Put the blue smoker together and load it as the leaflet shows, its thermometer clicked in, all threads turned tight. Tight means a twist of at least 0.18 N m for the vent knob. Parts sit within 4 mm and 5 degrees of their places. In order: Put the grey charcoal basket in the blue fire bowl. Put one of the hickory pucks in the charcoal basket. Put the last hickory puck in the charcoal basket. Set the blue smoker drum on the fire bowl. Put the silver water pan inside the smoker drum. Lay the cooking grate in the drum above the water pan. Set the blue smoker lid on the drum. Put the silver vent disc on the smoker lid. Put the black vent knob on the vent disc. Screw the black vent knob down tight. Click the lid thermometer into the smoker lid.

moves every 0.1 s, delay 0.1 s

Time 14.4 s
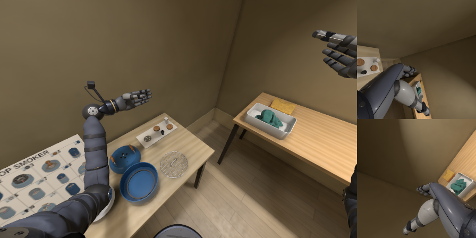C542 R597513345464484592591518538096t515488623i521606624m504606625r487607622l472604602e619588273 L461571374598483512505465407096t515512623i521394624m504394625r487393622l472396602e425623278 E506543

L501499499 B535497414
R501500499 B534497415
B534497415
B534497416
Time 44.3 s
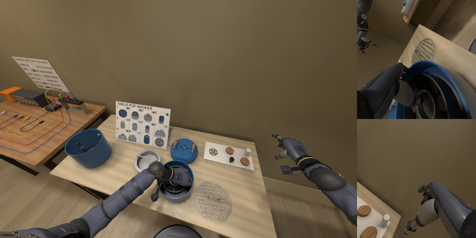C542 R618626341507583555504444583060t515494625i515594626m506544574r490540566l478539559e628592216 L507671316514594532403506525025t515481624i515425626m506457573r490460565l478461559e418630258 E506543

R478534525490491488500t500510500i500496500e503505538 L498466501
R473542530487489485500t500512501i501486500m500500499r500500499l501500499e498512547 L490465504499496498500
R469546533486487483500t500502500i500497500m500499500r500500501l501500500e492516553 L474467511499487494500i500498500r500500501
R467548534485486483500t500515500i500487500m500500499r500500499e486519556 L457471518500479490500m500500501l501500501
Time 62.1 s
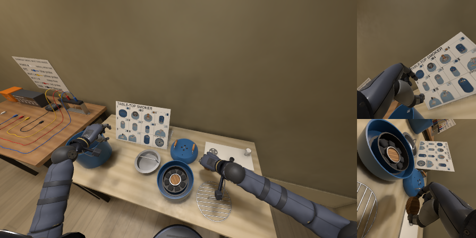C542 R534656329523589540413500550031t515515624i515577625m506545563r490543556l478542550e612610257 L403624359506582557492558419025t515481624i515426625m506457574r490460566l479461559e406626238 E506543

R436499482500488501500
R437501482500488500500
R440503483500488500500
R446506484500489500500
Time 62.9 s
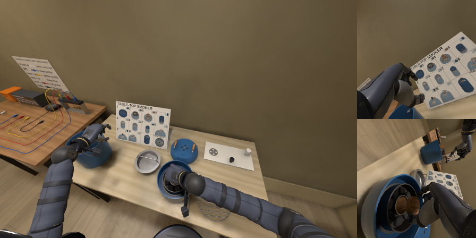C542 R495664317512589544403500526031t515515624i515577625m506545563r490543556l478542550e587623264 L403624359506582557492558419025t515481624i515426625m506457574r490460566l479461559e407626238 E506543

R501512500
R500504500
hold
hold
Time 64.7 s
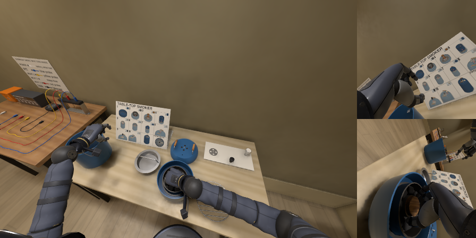C542 R495671317512589544403500526042t515508625i515585625m506544568r490542559l478541553e587624263 L403624359506582557492558419025t515481624i515426625m506457574r490460566l479461559e406626238 E506543

Rm500500505r500501503
Rm500500504r500500502l500500502
Rm500500502
Rr500500502
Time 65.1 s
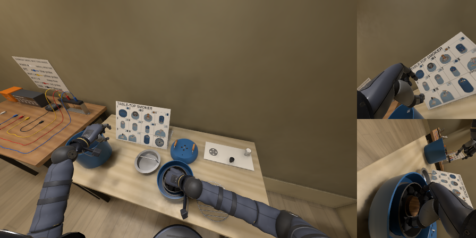C542 R495671317512589544403500526042t515508625i515585625m506544574r490541565l478540558e587624263 L403624359506582557492558419025t515481624i515426625m506457574r490460566l479461559e406626238 E506543

Rr500500502l501500502
Rr500499501
Rr500499501
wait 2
Lt500501500i500498500m500500501
Lt500507501i500490501m499499511r500501505l500500501
Lt500518501i503479501m498490532r499499526l501502514
Lt500526499i505475499m498461546r497473550l499491538
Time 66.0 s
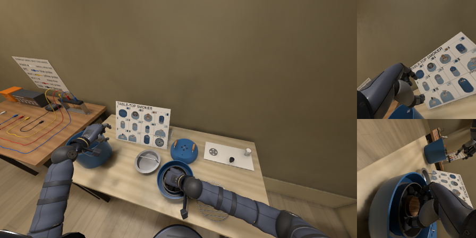C542 R495671317512589544403500526042t515508625i515585625m506544574r490540566l479540559e587624263 L403624359506582557492558419038t515489625i516415627m506456588r490462574l479462563e406626238 E506543

Lt500524498i505480498m498440538r497446549l493460547
Li503488498m500455519r498437528l492436528
Lm500475502r500462506l492446505
Lm500489499r501483498l498471493
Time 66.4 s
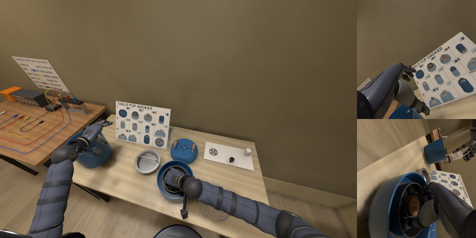C542 R495671317512589544403500526042t515508625i515585625m506544574r490540566l479540559e587624263 L403624359506582557492558419096t515512623i521395625m504401626r487400623l471405607e406626238 E506543

Lr500493498l500490495
Lr500495499
hold
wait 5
R500488499 L491503495500497500500t500489502i500507501m500507500r500507500l501505503
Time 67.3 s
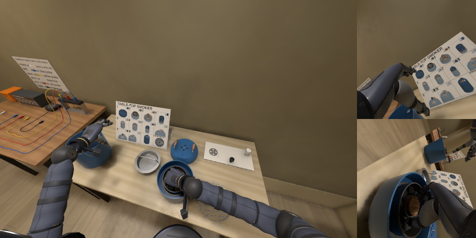C542 R495671317512589544403500526042t515508625i515585625m506544574r490540566l479540559e587624263 L403624359506582557492558419096t515512623i521396625m504394625r488394621l471395602e406626238 E506543

R501475500 L480507490499493500500t500483502i500512501m500512500r500513500l501509505
R503465500500502501500 L468512483498489500500t500485501m500512500r500512500l501509504
R508459501501505503500 L458516477498485500500t500490499i500505498m500512500r500512500l500509504
R521453505502510506500 L452518474497483500500t500491499i500506499m500512500r500513500l500508503
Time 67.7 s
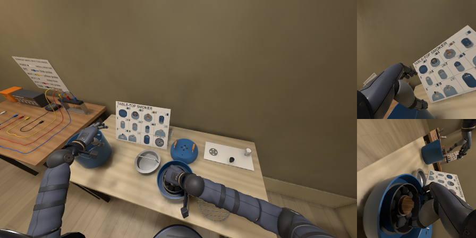C542 R496659317512589544404499528042t515508625i515585625m506544574r490540566l479540559e589622265 L392628353499583556502556417074t515496625i521408626m504406625r488406621l473405607e409627232 E506543

R535451509503514509500 L451519474497483500500t500487500i500510500m500512500r500512500l500513502
R548456513504516510500 L455517477498484500500t500486500i500512500m500512500r500512500l500514501e513504492
R556463516504517511500 L462514480498486500500t500489500i500511500m500512500r500512500l500511500e512505496
R561470519503517511500 L471511485498490501500t500492500i500511500m500511500r500507500l500509500e508503499
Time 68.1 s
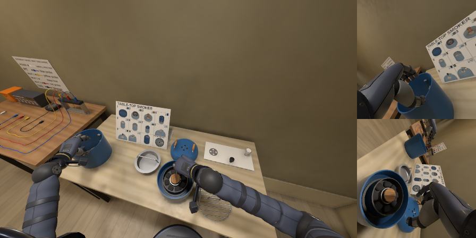C542 R512640322509588546413485546042t515508625i515586625m506544574r490540566l479540559e603616258 L372636343487585552523553418047t515482624i521419626m504421625r488422621l472420609e414629228 E506543

R563474520503517510500 L480508490498493501500t500499500i500505500m500505500r500505500l500504500
R564478518504516510500 L490504495499496500500t500498500i500506500m500503500r500503500l500504500
R566481515504516510500 L497501498t500497499i500503499
R568483511503516510500 Lt501483496i500510498m500505499
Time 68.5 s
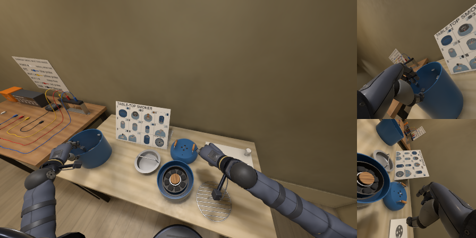C542 R539629330506587548430469565042t515508625i515586625m506544574r490540566l479540559e621604245 L364639339482586548530552420034t515478624i521428626m504429625r488429621l472427609e415629227 E506543

R569485508503516510500 Lt500496499i500503499m500502499
R569487505504517510500 Lt501486497i500508499m500505499
R569488502504517510500e522456462 Lt499509502i500496501m500498501
R567490502504517510500e516460466
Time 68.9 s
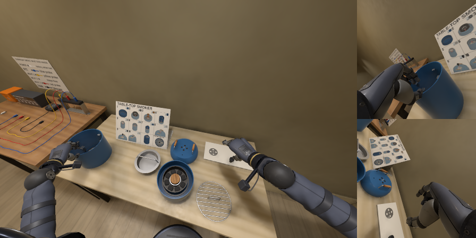C542 R568622333505586551453457577042t515508625i515586625m506544574r490540566l479540559e633586229 L364639339482586548530552420016t516466622i521436624m504433624r488430621l472428609e415629227 E506543

R567491503504518511500e508471469
R568495505504518511500e500488471 Lm500499500
R569498507504518510500
R565503508503517510500
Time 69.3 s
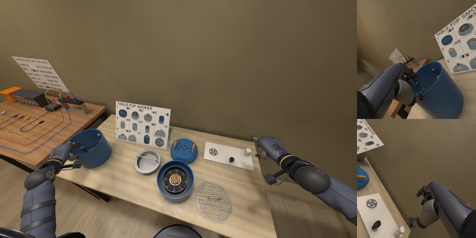C542 R597619336504584555481447583042t515508625i515586625m506544574r490540566l479540559e634578217 L364639339482586548530552420031t514476624i521430625m504430625r488430621l472428609e415629228 E506543

R556507508503515509500
R541511506502512507500
R526513504502508504500
R511510502501504502500
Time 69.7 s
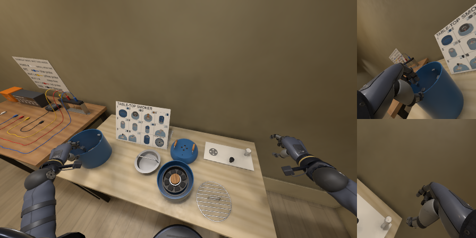C542 R618622339504582557504443582042t515508625i515586625m506544574r490540566l479540559e631585214 L364639339482586548530552420031t514476624i521430625m504430625r488430621l472428609e415629228 E506543

R503504500
hold
hold
hold
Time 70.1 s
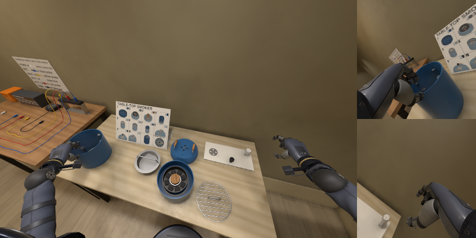C542 R620624339505582557507443582042t515508625i515586625m506544574r490540566l479540559e631586214 L364639339482586548530552420031t514476624i521430625m504430625r488430621l472428609e415629228 E506543

L500512500
L500524500
L500531500
L499531500
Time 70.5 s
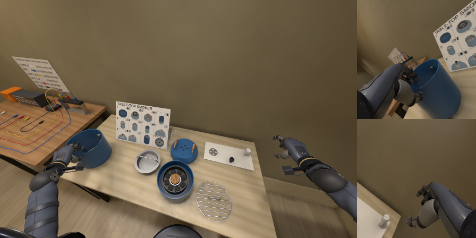C542 R620624339505582557507443582042t515508625i515586625m506544574r490540566l479540559e631586214 L364647339482586548530552420031t514476624i521430625m504430625r488430621l472428609e416629226 E506543

L499528500
L500521500
L500514499
hold
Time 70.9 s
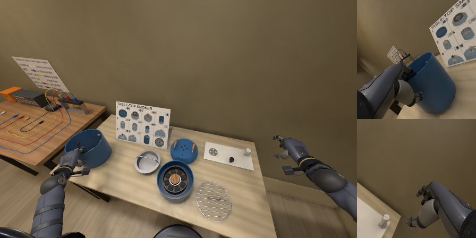C542 R620624339505582557507443582042t515508625i515586625m506544574r490540566l479540559e630586214 L364656339482585549529552420031t514476624i521430625m504430625r488430621l473424609e416629226 E506543

Ll499505500
Lt501496500i500503500m500504500r500504500l499501500
Lt501495500i500504500m500505500r500505500
Li500504500m500505500r500505500l499500500
Lt500496500i500504500m500505500r500505500
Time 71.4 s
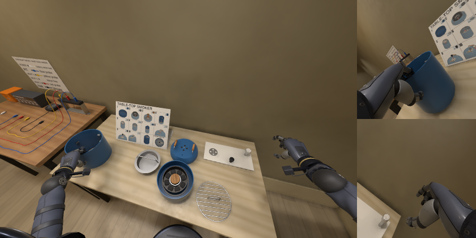C542 R620624339505582557507443582042t515508625i515586625m506544574r490540566l479540559e630586214 L364656339482586548529552419024t515473624i521433625m504434625r488433622l474423609e416629226 E506543

Lt500497500i500504500m500505500r500505500
Lt500497500i500504500m500505500r500505500l499501500
Lt500497500i500504500m500505500r500505500
Lt500497500i500504500m500505500r500505500
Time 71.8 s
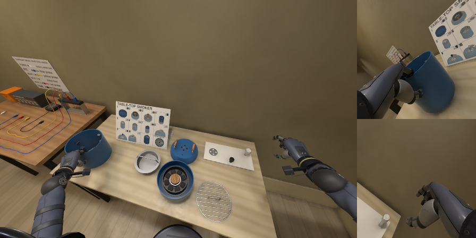C542 R620624339505582557507443582042t515508625i515586625m506544574r490540566l479540559e630586214 L364656339482586548529552419015t515469624i521438625m504440625r488439622l473422609e416629226 E506543

Lt500497500i500504500m500505500r500500499
Lt500497500i500505500m500505500r500499499
Lt499497500i500499500m500505500
R500500500 Lt499497500m500504500
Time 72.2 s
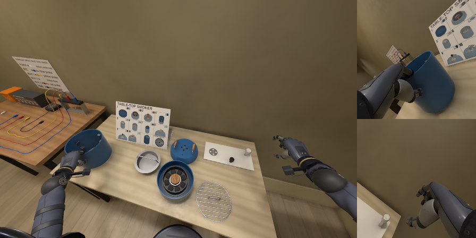C542 R620624339505582557507443582042t515508625i515586625m506544574r490540566l479540559e631586214 L364656339482586548529552420007t516466624i521441626m504446626r488439621l473422609e416629226 E506543

Lt501492497i500507498m500503498
Lt504472487i499518493m501508495r500503499l500503501
Lt507457472i499527487m501514491r500505498l500505501
Lt508454467i499526486m501515490r501506498l500506500
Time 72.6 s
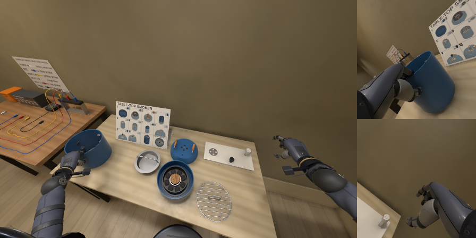C542 R620624339505582557507443582042t515508625i515586625m506544574r490540566l479540559e631586214 L364656339482586548529551419000t515462623i520446624m504448625r488440621l473422609e416629226 E506543

L500498499t508455469i499523489m500515491l499505500
L500491500t507457469r501506498l499505500
L500483500i499523488l499505500
L500472500r500504499l500504500
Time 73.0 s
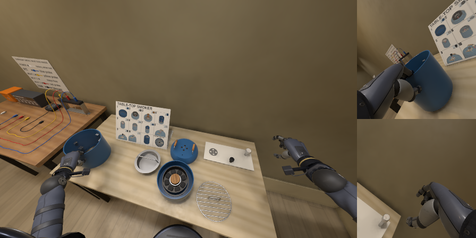C542 R620624339505582557507443582042t515508625i515586625m506544574r490540566l479540559e631586214 L365656338483587546530549418000t516461623i521447624m504449624r488443620l473426609e416629226 E506543

L500467500
L501474499t508456469l500504500
hold
hold
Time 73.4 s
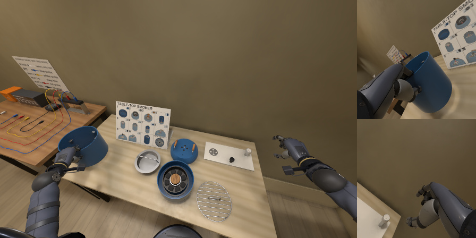C542 R620624339505582557507443582042t515508625i515586625m506544574r490540566l479540559e631586214 L364647338483587546530549418000t516460622i520447624m503450624r488444620l473429609e416629227 E506543

hold
L501496499504500502500
hold
L502495498505500502500
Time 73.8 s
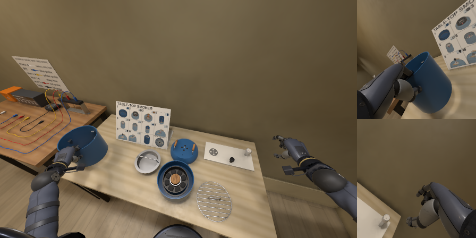C542 R620624339505582557507443582042t515508625i515586625m506544574r490540566l479540559e631586213 L364647338483587546530550419000t516461623i520447624m503450624r488444620l473430609e416629226 E506543

hold
hold
L501497499503500502500
hold
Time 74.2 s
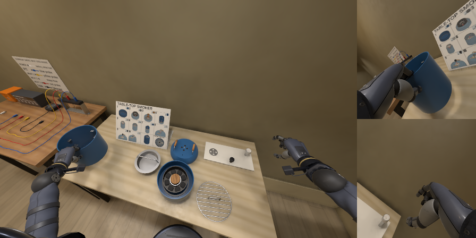C542 R620624339505582557507443582042t515508625i515586625m506544574r490540566l479540559e631586213 L364646338482586548530551420000t516461622i520447624m503450624r488444620l473430609e416629226 E506543

L505491498503503502500
L511482497503508502500e485492489
L522475494503515502500t506456469r500503499l501502500e475484480
L535473490503522502500e467475472
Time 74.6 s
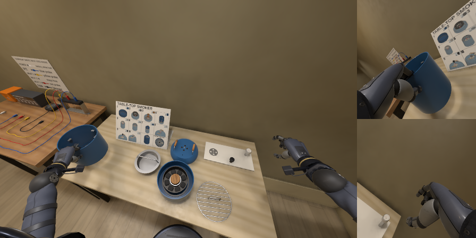C542 R620624339505582557507443582042t515508625i515586625m506544574r490540566l479540559e631586213 L367642338486586549523551417000t516460622i520447624m503450624r488445620l473431609e410626221 E506543

L546474487503525502500
L550476486503526502500
L552480486503527501500e473471483
L552482487503527501500e480478492
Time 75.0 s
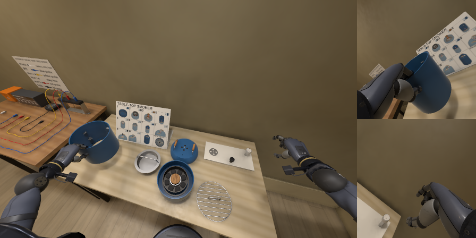C542 R620624339505582557507443582042t515508625i515586625m506544574r490540566l479540559e631586214 L387633333503586551491551414000t516461622i520447624m503450624r488445620l474431609e397613211 E506543

L552484487503527501500e488487499
L552485487503527500500e491492504
L552487487502527500500e492496509
L553487487502527500500e493499514
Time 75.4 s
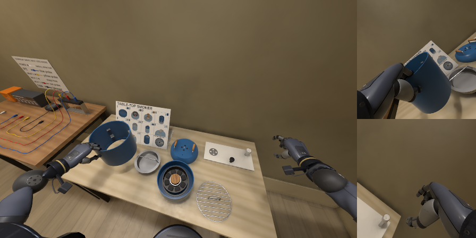C542 R620624339505582557507443582042t515508625i515586625m506544574r490540566l479540559e631586214 L410628328521587545458550424000t516460622i520447624m503450624r488445620l474431609e391608211 E506543

L553488488503527499500
L553490488503527499500
L553492488502527499500
L554492488501526499500
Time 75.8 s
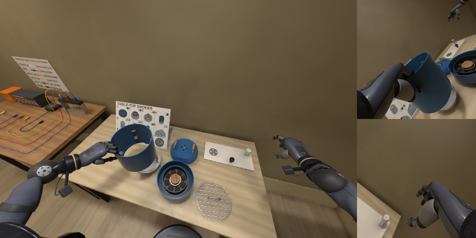C542 R620624339505582557507443582042t515508625i515586625m506544574r490540566l479540559e631586214 L433625323535587533431548446000t516461622i520447624m503450624r488445620l474431609e385607221 E506543

L554494488502526498500
L554496489502527498500i499522489l499502500
L552499489501526498500
L548503490501524498500
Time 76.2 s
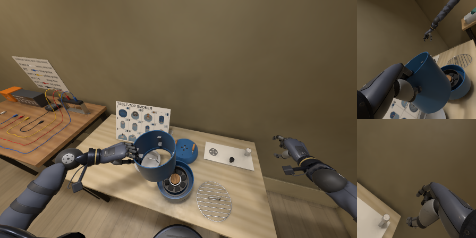C542 R620624339505582557507443582042t515508625i515586625m506544574r490540566l479540559e631586214 L456624318544588517415547476000t516461622i520447624m503450624r488445620l473431609e383607238 E506543

L539508492501521498500
L527510495501516497500
L515508498501510497500
L506503499
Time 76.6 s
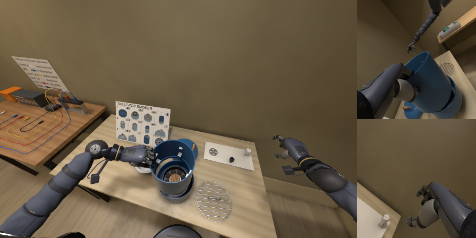C542 R620624339505582557507443582042t515508625i515586625m506544574r490540566l479540559e631586213 L470629314546589504411546500000t516461622i521447624m503450624r488445620l473431609e387612250 E506543

hold
hold
Lt506457470l499503499
L500497499499500495500
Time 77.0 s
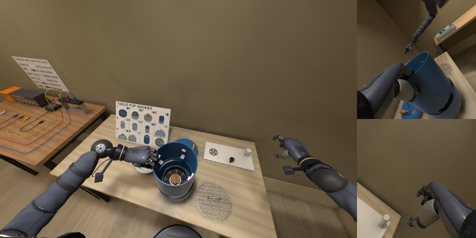C542 R620624339505582557507443582042t515508625i515586625m506544574r490540566l479540559e631586214 L471630314546589503411546502000t516461622i521447624m503450624r488445620l473431609e388612251 E506543

L500497500499500494500
hold
L500497499500500496500
L500497499500500496500
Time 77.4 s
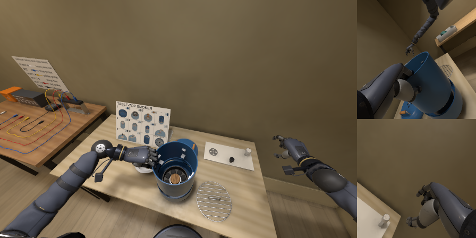C542 R620624339505582557507443582042t515508625i515586625m506544574r490540566l479540559e631586214 L471630315548588502412548501000t516461622i521447624m503450624r488445620l473433608e388613250 E506543

L500497499500500496500
hold
L498500499499500495500
L496505498498500493500
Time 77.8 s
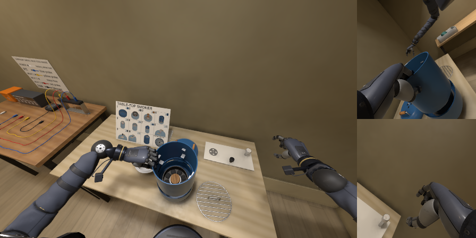C542 R620624339505582557507443582042t515508625i515586625m506544574r490540566l479540559e631586214 L471630314549587502413549501000t516461622i521447624m503450624r488445620l473433608e389613250 E506543

L496508497499500493500
L497507498
L498505499
L496503500500500497500
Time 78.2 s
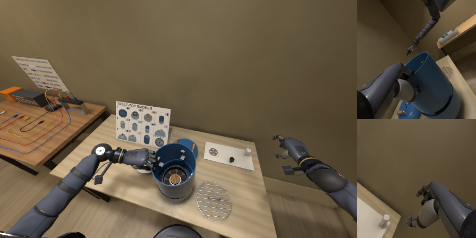C542 R620624339505582557507443582042t515508625i515586625m506544574r490540566l479540559e631586214 L470633314553585500415553500000t516461622i521447624m503450624r488445620l473433608e390615247 E506543

L498502500500500498500
L502500499501500500500
L506499499501500502500
L507498499501500502500
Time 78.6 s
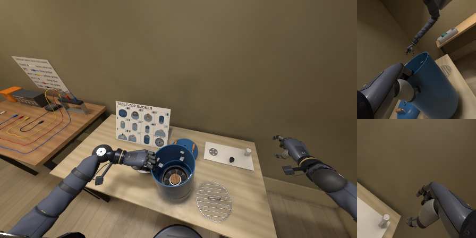C542 R620624339505582557507443582042t515508625i515586625m506544574r490540566l479540559e631586214 L470636314550586500414550500000t516461622i521447624m503450624r488445620l473433608e390614248 E506543

L506499499500500501500t505457471i499521489
hold
hold
hold
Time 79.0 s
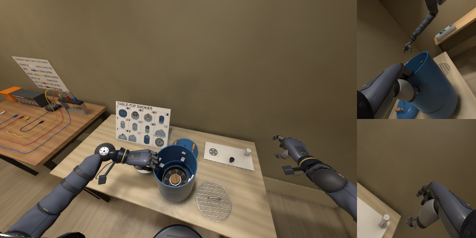C542 R620624339505582557507443582042t515508625i515586625m506544574r490540566l479540559e631586214 L472636314547589500411547500000t515460622i520447624m503450624r488445620l473433608e390614249 E506543

hold
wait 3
L500497500501500497500
hold
hold
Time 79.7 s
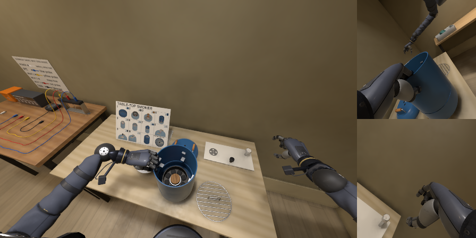C542 R620624339505582557507443582042t515508625i515586625m506544574r490540566l479540559e631586214 L471636314547588500412547500000t516460622i519447624m503450624r488445620l473433608e390614249 E506543

hold
L501500499499500501500t504459475i500520491m502512493l500502500
Lt501480491i500509496m501505497r500501500l500501500
L500500499500500499500t500501500i500499500m500499500r500499500l500499500
Lt500502500i500498500m500498500r500498500l500498500
